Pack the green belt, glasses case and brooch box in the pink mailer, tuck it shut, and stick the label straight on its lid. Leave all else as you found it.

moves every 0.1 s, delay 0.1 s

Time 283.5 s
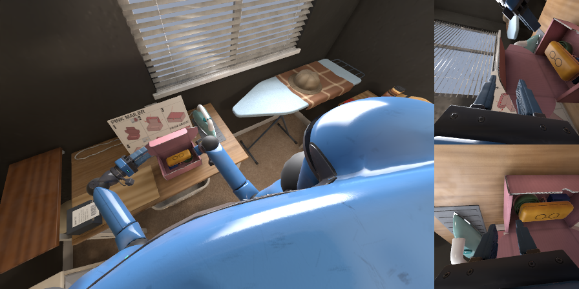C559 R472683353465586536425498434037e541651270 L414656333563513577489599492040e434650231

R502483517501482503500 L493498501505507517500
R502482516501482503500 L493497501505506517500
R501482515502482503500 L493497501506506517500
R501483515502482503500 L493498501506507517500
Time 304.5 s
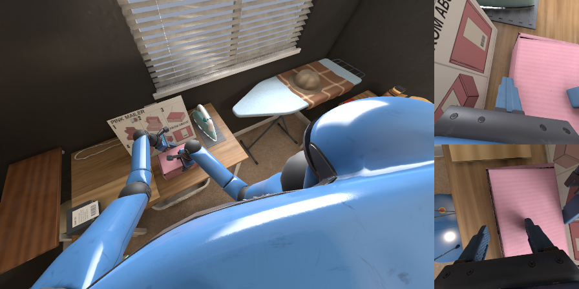C559 R448694331459591505456475586070e532650276 L434697364549584525546500411000e429630275

R501508499
R500506500
R500504499
hold
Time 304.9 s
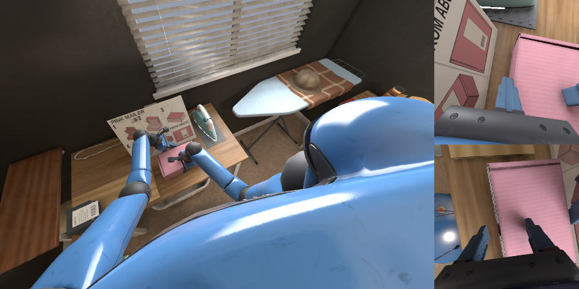C559 R449697331459591505456475586070e533650275 L434697364549584525546500411000e429630275

hold
R501494499 L497494506
R501486499 L494487509
R503478503498500500500 L494476502500501502500
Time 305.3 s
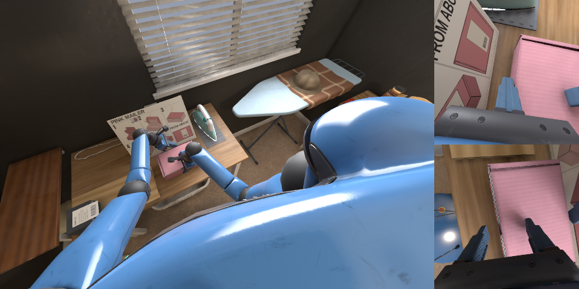C559 R449695331459591505456475586070e533650275 L433695366549584525546500411000e428629276

R507474509497500501460 L494469490499504505500
R512473519495499501460 L487479478497510509500
R516476529493499502460 L479494470495514513534
R519485536491499502460 L475503467495516515500
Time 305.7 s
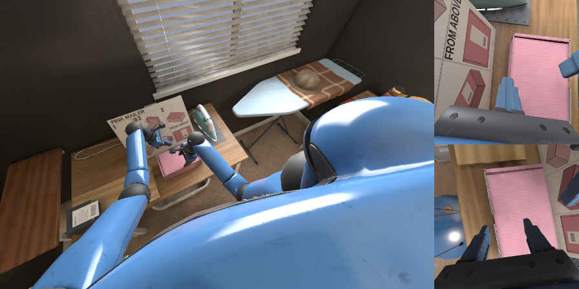C559 R453684337458591499455480587056e531650279 L428686360542589518537502407000e428631274

R521493539490499502460 L473506467495517515500
R521497540490499503465 L473506467494517515500
R522498539491499503500 L473506467494517516500
R521498535492500502500 L473505467494517516500
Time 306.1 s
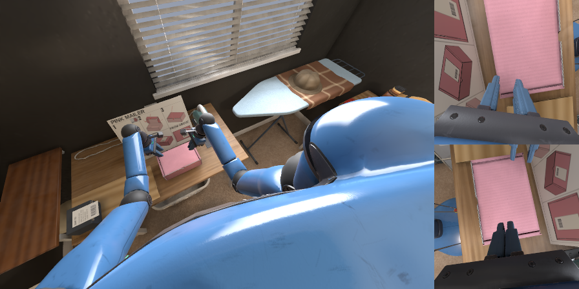C559 R462681354454588485455491589000e528646292 L417688345523597503512501401034e429635268

R518498531492500501500 L472505466494517516500
R513499524494499501500 L472504466493517515500
R508499516497500501500 L471504466492517514500
R504500507499500500500 L471504466491516514500
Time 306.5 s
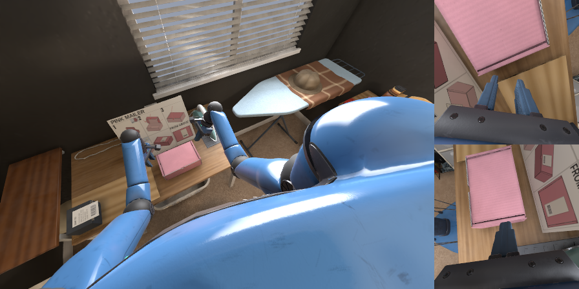C559 R469680366452584475454500589000e527641306 L404690331500600492488492401034e431639262

R501499502500500500500 L472504465490516514500
L472503465489517513500
L471503465487516512500
L471502466486516512500
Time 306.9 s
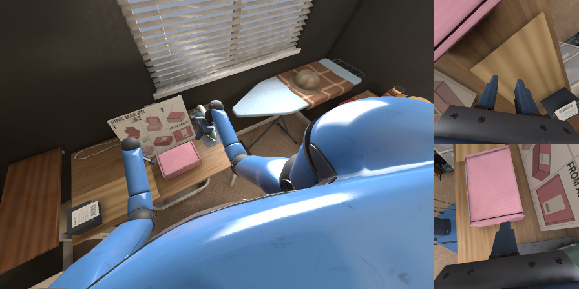C559 R470680368452584475454500589000e527640308 L390692314474594478466470411034e433644253

L472502466486516512500
L473502466485515511500
L473502467484514510500
L473501468484514510500
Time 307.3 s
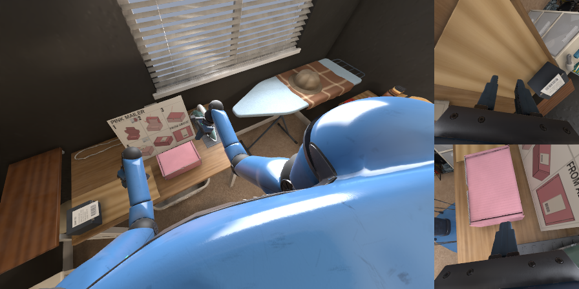C559 R470680367452584475454500589000e527640308 L379692301456584468455449427034e435646247

L473501468484513510500
L473501468483513510500
L474501469483514510500
L476501470484513510500
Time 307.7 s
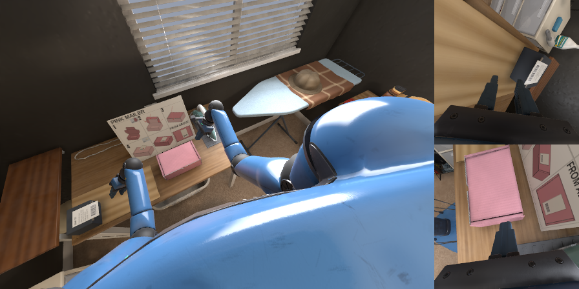C559 R470680367452584475454500589000e527640308 L368693288438567460452427452034e437648239

L478500473486512509500
L483500480489509507500
L489500487493506505500
L495500494
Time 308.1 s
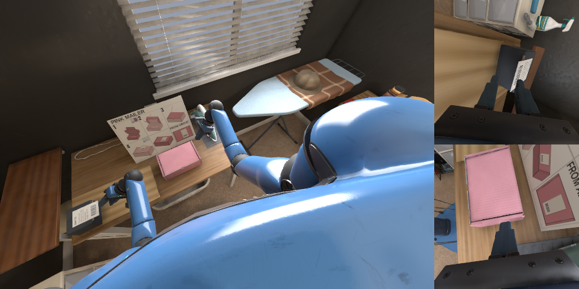C559 R470680367452584475454500589000e527640308 L359693278424552460455414474034e440650232

hold
hold
L500500500
L499500499
L493500497
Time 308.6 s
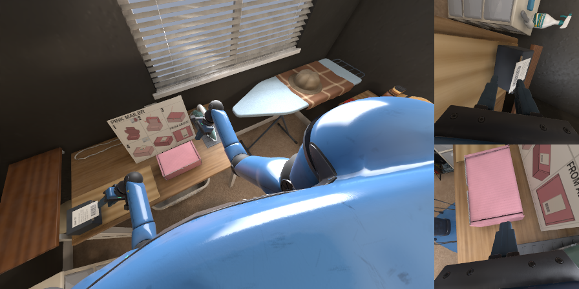C559 R470680367452584475454500589000e527640308 L358693276423550460456413476034e440650230

L488500494
L485500493
L485500492
L486499492
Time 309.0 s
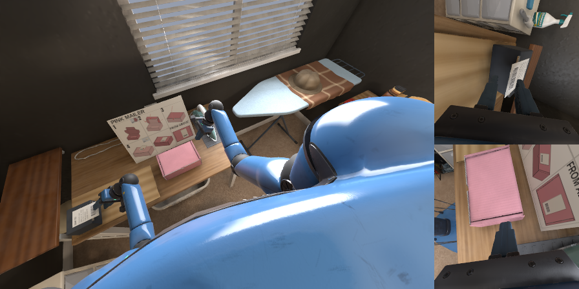C559 R470680367452584475454500589000e527640308 L353693274423550460456414476034e439650230

L488499494
L493499497
hold
hold
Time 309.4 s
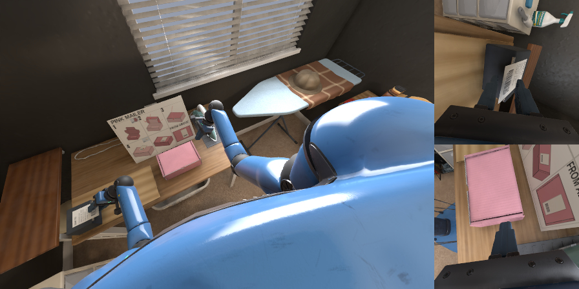C559 R470680367452584475454500589000e527640308 L348693272423550460456414476034e438650230

L500500500500500500466
hold
hold
hold
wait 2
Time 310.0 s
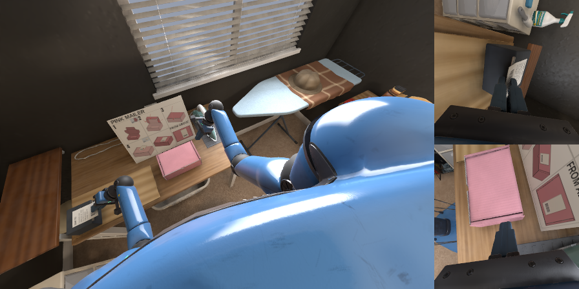C559 R470680367452584475454500589000e527640308 L348693272423550460456413476007e438650230

L501505499
hold
hold
L501506500501500498500
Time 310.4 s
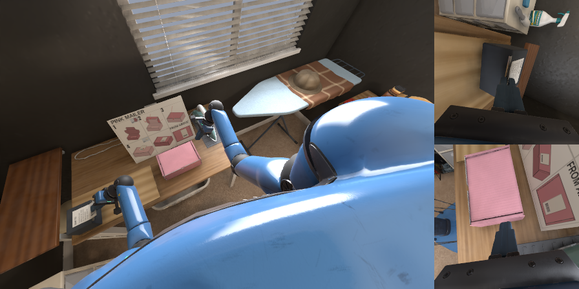C559 R470680367452584475454500589000e526640308 L348691272422548460457412477003e438650230

hold
L502505500
L504498501
L506490502
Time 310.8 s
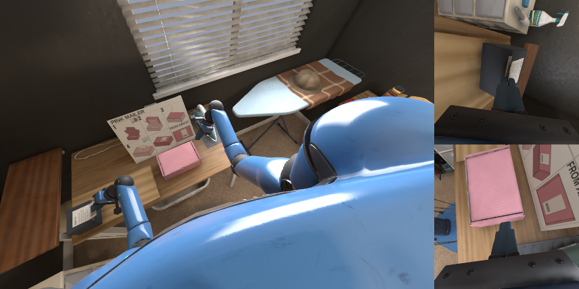C559 R470680368452584475454500589000e526640308 L348691272422548460458412478003e438650231

L510482504
L509474504
L506471502
L505469503
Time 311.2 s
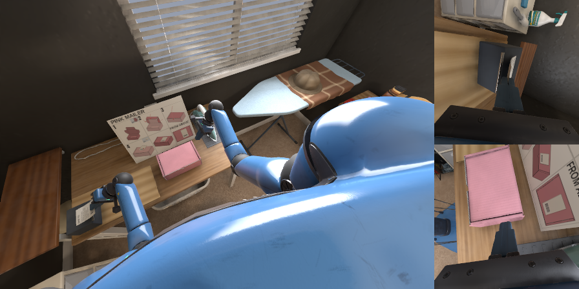C559 R470680367452584475454500589000e527640308 L351684273423550460456413477000e439650229

L510466508500504500500
L518467514500509500500
L529480522500514500500
L538494529500519500500
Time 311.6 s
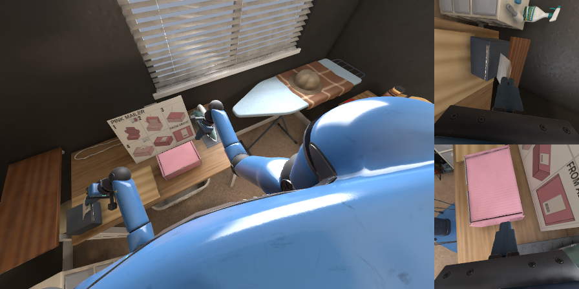C559 R470680367452584475454500589000e527640308 L356670277421550466454414479000e442651227

L542502532499521501500
L542504533500521501500
L541504533500521500500
L542504534500521500500
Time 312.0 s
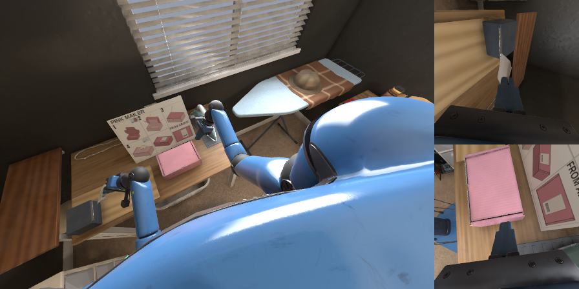C559 R470680367452584475454500589000e526640308 L374669290414550490451413494000e445651220

L543504534500521500500
R499500500 L543504533500522500500
R493502501 L544504533500522499500
R485505502501500500500 L545503533500521499500
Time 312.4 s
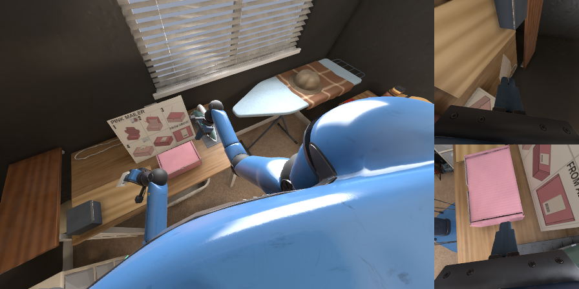C559 R470680367452584475454500589000e527640308 L393670305415549518452413510000e446651215

R473508504502500501500 L544504533500521500500
R463511505503500502500 L544504534500522500500
R458513506503500502500 L545504534500522500500
R456514507503500501500 L546504533500522500500
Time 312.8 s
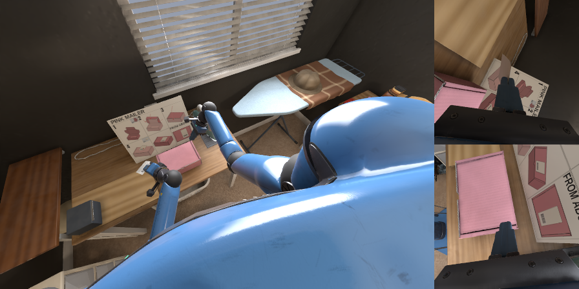C559 R458684369451584477454497589000e522637310 L412671320425550544457413525000e445651215

R457514506503500501500 L547504533501522499500
R460515504503500502500 L547503532501521499500
R469518501 L545503530500521500500
R478519498 L541503528500519500500
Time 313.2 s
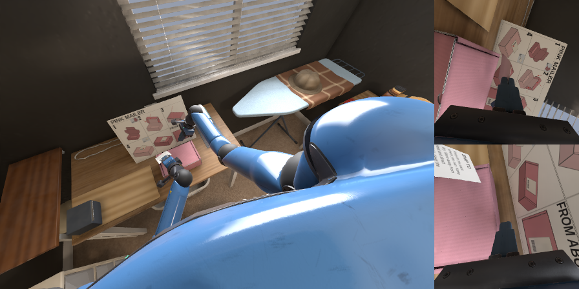C559 R440691371449584480454493588000e512630316 L433672334442549565467413537000e446651218

R485517497501500500500 L532503522500515499500
R491514497 L521502514500510499500
R496508498 L510501507500505500500
L503500502500502500500
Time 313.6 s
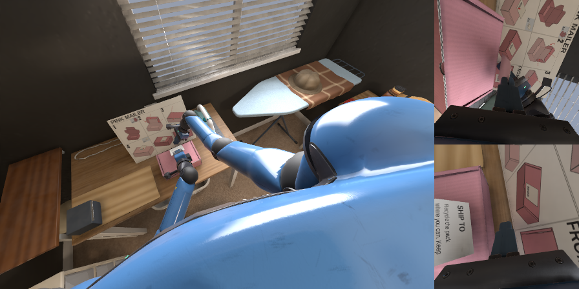C559 R432699370449584480453492588000e506625319 L446673343458550576476413544000e447651222

L501500500
hold
L500501499
L500507499
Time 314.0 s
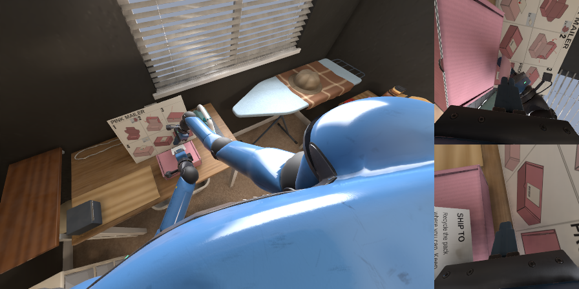C559 R432699370449584481454492588000e506625319 L447673344460550577477413544000e447651223

L500513499
L501515497
L503516495
L504516493
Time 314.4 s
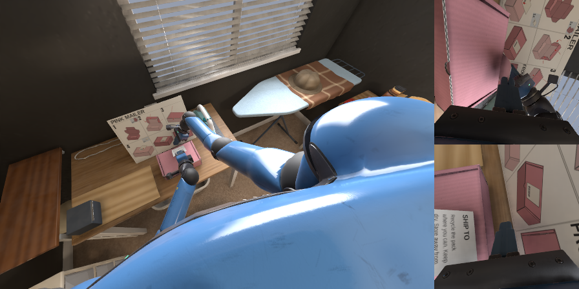C559 R432699370449584481454492588000e506625319 L447678343459550577477413544000e447651222

L504515492
L504515493
L503516494
L503516495
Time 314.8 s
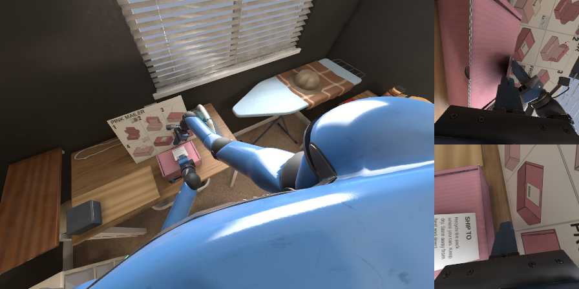C559 R432699370449584481454492588000e506625319 L449685340459550577477413544000e446651220

L502513496500500500514
L501508498
hold
hold
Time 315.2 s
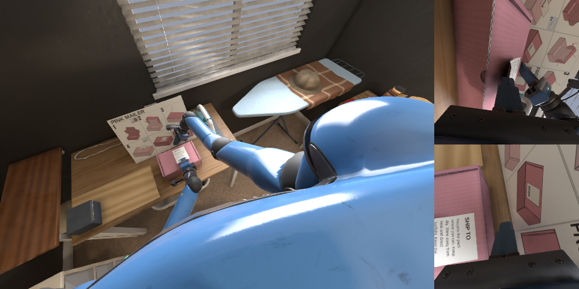C559 R432699370449584481454492588000e506625319 L450691338459550577477413544000e446651219

hold
hold
hold
hold
R502499496499500499500 L504498493
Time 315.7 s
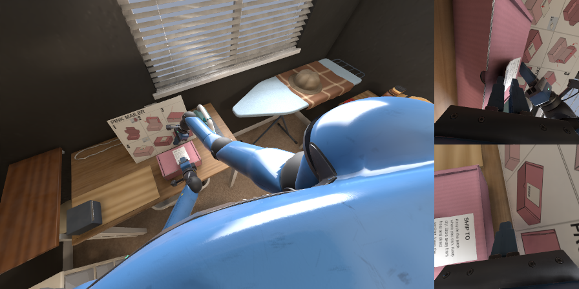C559 R432699370449584481454492588000e506625319 L450691338459550577477413544014e446651219

R504499491497500499500 L507497486
R505500489496500498500 L508496484499500500500
R505500490497500498500 L508497485497501499500
R504500492497500499500 L504498493493503497500
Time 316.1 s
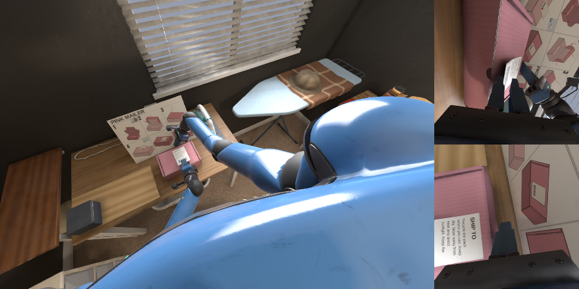C559 R433699367450584478454496588000e507627318 L452690334459550576477414545014e445651216

R503500494497499499500 L500499500489505495486
R502500497 L498499504486506494500
L497499505484507494500
L497499506484507494500
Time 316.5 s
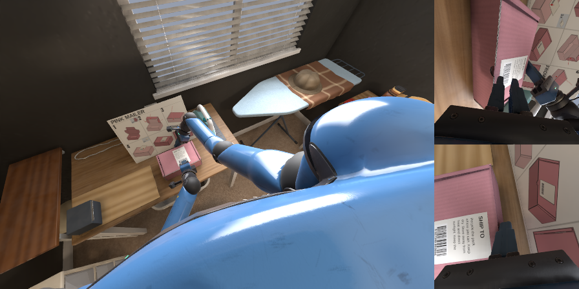C559 R435699365452584475453500588000e507628317 L453689332468564570475423559014e445651216

L498499505485507494500
L498500505487506495500
L498503504490505496500
L498507504493503497500
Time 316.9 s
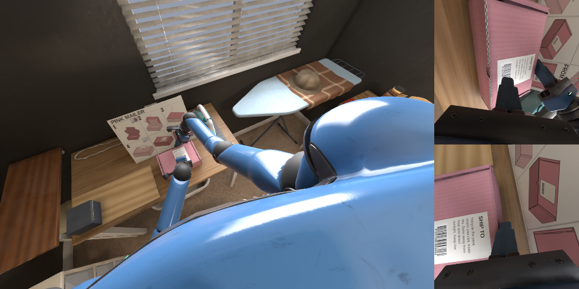C559 R435699365452584474453500588000e507628317 L452689335481580556476440577000e447651224

L498510504496501498500
L497511503
L497510503
L496505507
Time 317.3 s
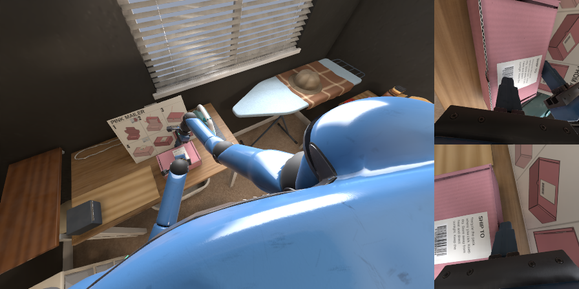C559 R435699364452584474453500588000e507628317 L451693337485585551476447581000e447651228

L494501513
L491501517
L490501520
L490501519
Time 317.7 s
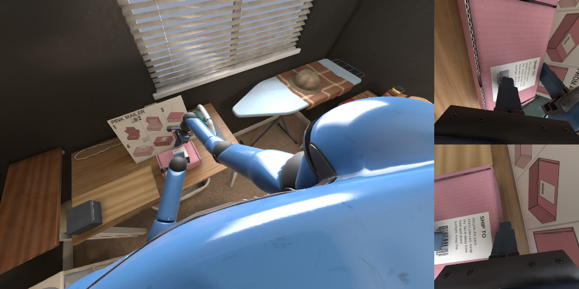C559 R435699365452584475453499588000e507628317 L448694342485585551476447581000e447650232

L489500519
L489501520
L490501520
L490501519
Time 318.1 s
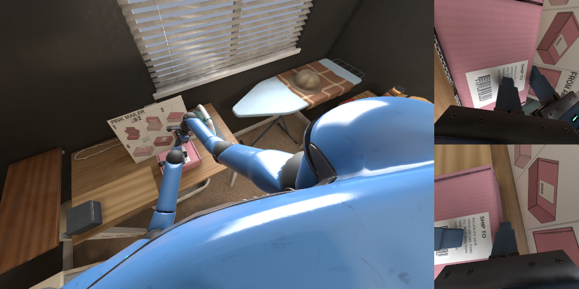C559 R435699365452584475453499588000e507628317 L444694349485585551476447581000e447649240

L490501519
L491501518
L492501515
L495501509
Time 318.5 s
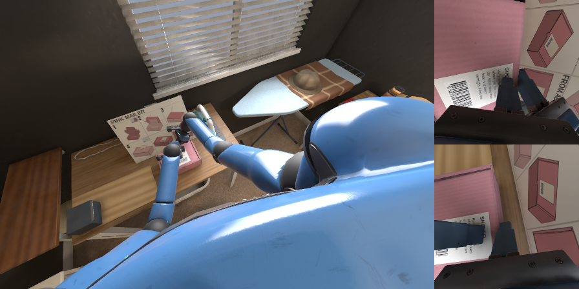C559 R435699365452584475453499588000e507628317 L440694357485585551476447582000e447647247

hold
hold
R499493503 L501494499
R499485508 L501486495
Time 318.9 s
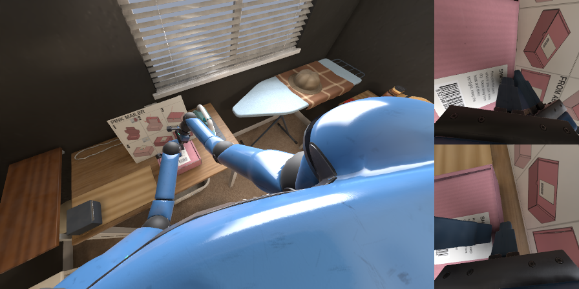C559 R435699365452584475453500588000e507628317 L439693359485585551476447581000e446646249

R506472511 L497479486
R515463508501501499500 L492476477499500501540
R524467501505503498500 L487479472499500501540
R530475495508504497500 L482484471499499501540
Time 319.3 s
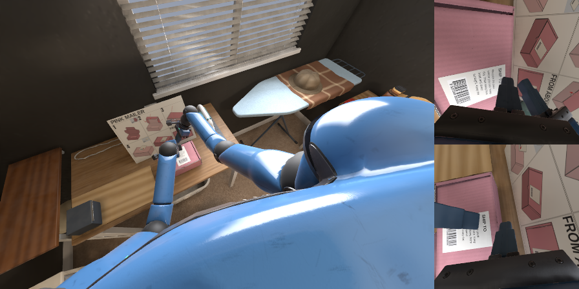C559 R438688368452584475454499589000e510629316 L437686353485585551476447582000e446648244

R535480491511505496540 L478486469499499501540
R540483488514506495540 L476485466499499501540
R544486485515507495540 L474484463499499501540
R546486484516507495540 L473483462499499501540
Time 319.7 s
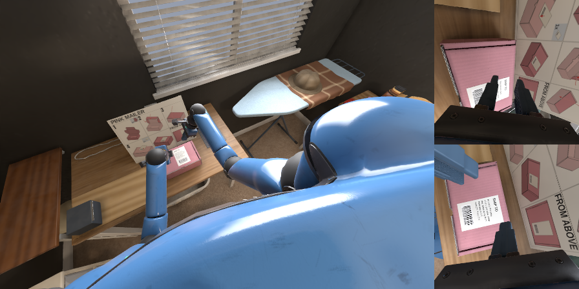C559 R453678365456590494460487591000e520641302 L428679339483585549476448582040e445650233

R547485484516508494540 L473483462498499501500
R546485485516508494540 L473484462498499501500
R545485486516507494540 L474484464
R543486486515507494531 L476485466499499501500
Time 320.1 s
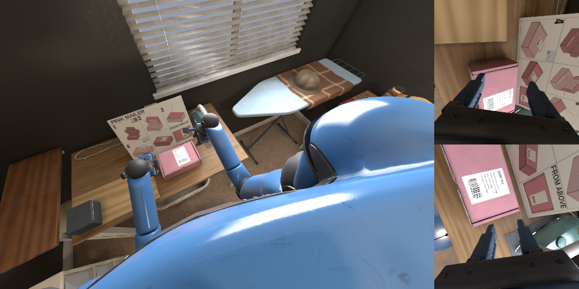C559 R475671358465591524470465589056e535650279 L415670321482586548476449583080e445651221

R536487488513506495500 L480488472499499502500
R526491491509504496500 L485491480
R516495495506503498500 L491495488
R507498499 L496499496
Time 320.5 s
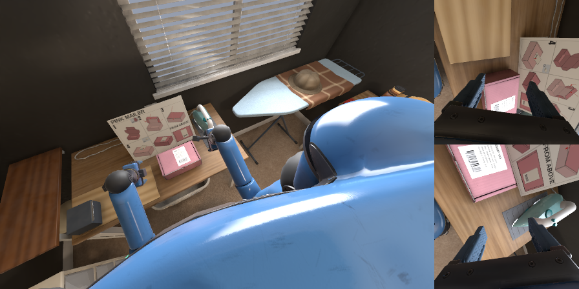C559 R488666353473587541474453584080e541651269 L407666310480586547476449583080e447651217

L499500500499500500500
hold
hold
hold
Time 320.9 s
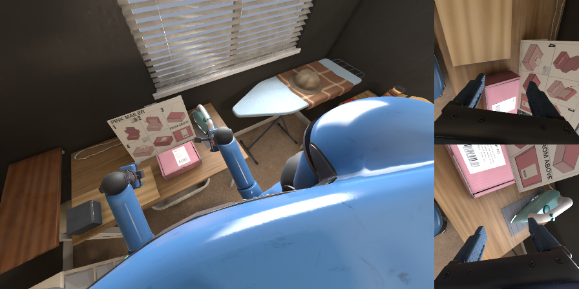C559 R490665353474586543475451583080e543651267 L407665309480586546476450583080e447651216

hold
hold
hold
R500500500
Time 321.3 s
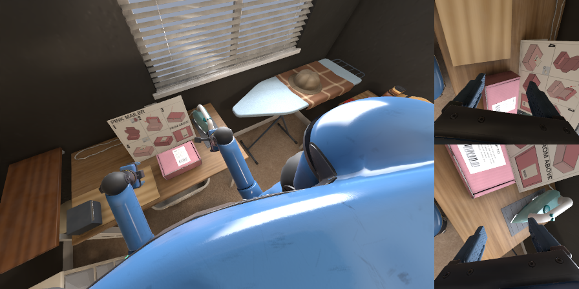C559 R490665353474586543475451583080e542651267 L407665309480586546476450583080e447651217

hold
hold
hold
hold
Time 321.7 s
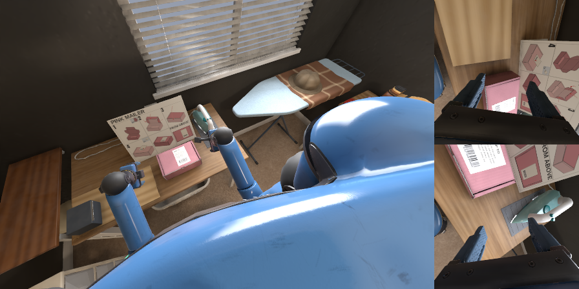C559 R490665353474586543475451583080e542651267 L407665309480586546476450583080e447651217

hold
hold
hold
hold
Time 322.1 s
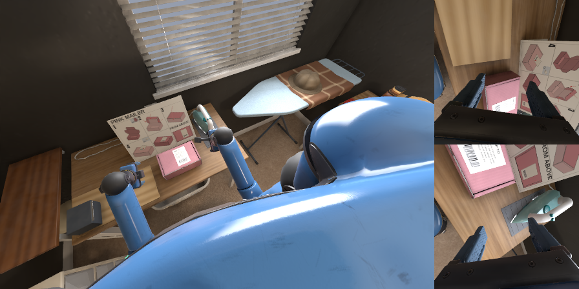C559 R490665353474586543475451583080e542651267 L407665309480586546476450583080e447651217

done
